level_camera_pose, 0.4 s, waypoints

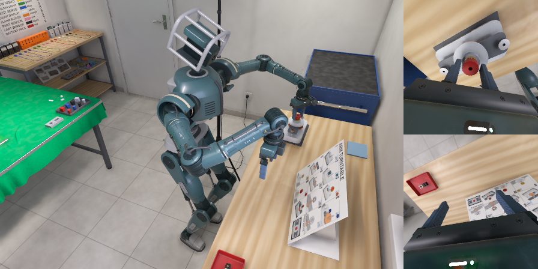R 225 720 728, 0 100 0, 51 0 86, 110. L 531 911 1323, -1 100 1, -92 0 -38, 44. Base. Camera 1037, -2 61 79, 100 3 0
R556680432500600500551500586110 L633728581499600501408500462044 B500500500

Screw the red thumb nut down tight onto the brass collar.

L633728581500600501400500492023
